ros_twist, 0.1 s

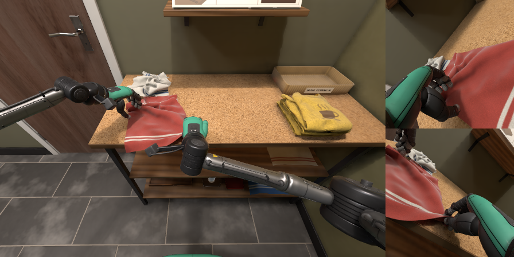R 522 8 827, 41 -2 -91, 91 -1 41, 0, tips 19 53 123, 27 61 127, 4 44 123, -13 46 122, -27 49 109. L 621 229 854, 17 -8 -98, -85 49 -19, 40, tips 15 -19 125, 21 -74 125, 4 -74 125, -12 -75 121, -27 -77 109. Base. Head 0 38. Camera 157 0 1258, 68 0 -74, 0 -100 0

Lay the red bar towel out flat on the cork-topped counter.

right_twist: {linear: {x: 0.000, y: 0.000, z: 0.000}, angular: {x: 0.00, y: 0.00, z: 0.00}}
right_gripper: {position: 0.000}
right_thumb: {thumb_x: 0.000, thumb_y: 0.000, thumb_z: 0.000}
right_index: {index_x: 0.000, index_y: 0.000, index_z: 0.000}
right_middle: {middle_x: 0.000, middle_y: 0.000, middle_z: 0.000}
right_ring: {ring_x: 0.000, ring_y: 0.000, ring_z: 0.000}
right_little: {little_x: 0.000, little_y: 0.000, little_z: 0.000}
left_twist: {linear: {x: -0.134, y: 0.001, z: 0.022}, angular: {x: -0.18, y: -0.36, z: 0.51}}
left_gripper: {position: 0.040}
left_thumb: {thumb_x: 0.000, thumb_y: 0.000, thumb_z: 0.000}
left_index: {index_x: 0.000, index_y: 0.000, index_z: 0.000}
left_middle: {middle_x: 0.000, middle_y: 0.000, middle_z: 0.000}
left_ring: {ring_x: 0.000, ring_y: 0.000, ring_z: 0.000}
left_little: {little_x: 0.000, little_y: 0.000, little_z: 0.000}
cmd_vel: {linear: {x: 0.000, y: 0.000}, angular: {z: 0.00}}
head: {pan: 0.00, tilt: 0.00}
